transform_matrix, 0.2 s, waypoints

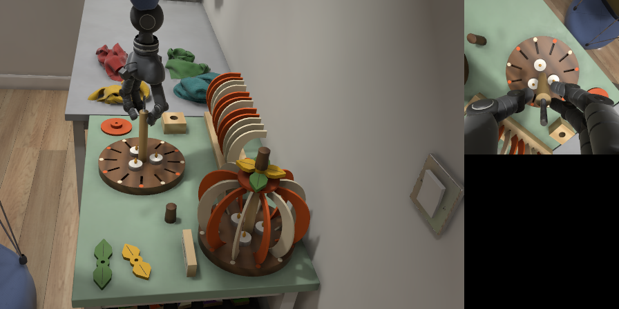R 640 -80 179, 1 0 -100, -66 75 0, 26, tips 0 -25 176, 15 24 178, -15 24 178. Base. Camera 580 -1170 830, 23 79 -57, 97 -19 13
matrix: -0.747 -0.665 0.006 0.640 -0.665 0.747 0.003 -0.080 -0.006 -0.002 -1.000 0.179; gripper: 0.026; thumb: 0.000 -0.025 0.176; index: 0.015 0.024 0.178; middle: -0.015 0.024 0.178
base: 0.000 0.000 0.000

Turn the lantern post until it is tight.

matrix: -0.413 -0.911 0.002 0.640 -0.911 0.413 0.006 -0.080 -0.006 0.001 -1.000 0.180
